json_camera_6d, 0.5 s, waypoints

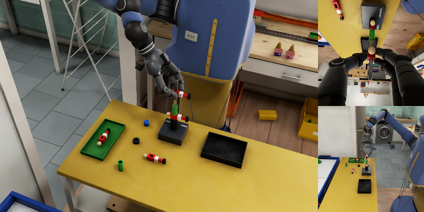R 59 -55 1273, 52 75 40, 36 -62 70, 15, tips 0 -19 176, 15 18 178, -15 19 178. Camera 1042, 2 -74 -67
{"arm": {"position": [0.059, -0.055, 1.273], "rotation": [-0.773, 0.224, 0.593, 0.358, -0.619, 0.699], "gripper": 0.015, "thumb": [0.000, -0.019, 0.176], "index": [0.015, 0.018, 0.178], "middle": [-0.015, 0.019, 0.178]}}

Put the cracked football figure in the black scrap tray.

{"arm": {"position": [0.060, -0.096, 1.236], "rotation": [-0.774, 0.223, 0.593, 0.358, -0.619, 0.699], "gripper": 0.000, "thumb": [0.000, -0.009, 0.172], "index": [0.015, 0.009, 0.174], "middle": [-0.015, 0.011, 0.175]}}
